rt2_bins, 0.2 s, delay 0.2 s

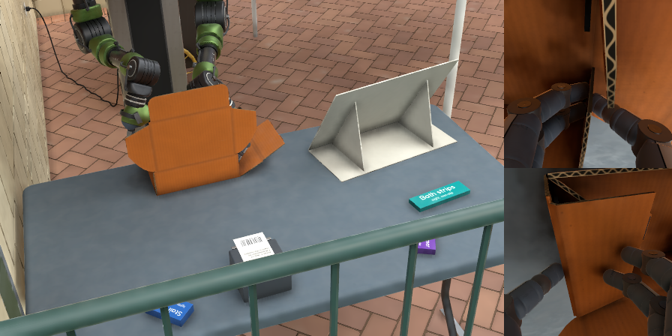R 555 -102 829, 30 25 -92, -8 97 23, 45, tips 0 -32 145, 12 40 146, -12 22 146. L 594 129 774, 29 -6 -95, 2 100 -5, 0, tips 0 8 144, 12 -5 145, -12 -6 146. Base. Camera 2211 -246 1876, -80 21 -57, 29 96 -5

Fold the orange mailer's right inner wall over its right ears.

0 124 129 129 126 134 155 8 128 124 127 128 131 127 128 139 126 128 128 127 128 128 128 255 128 128 128 128 128 128 128 128 128 128 128 128
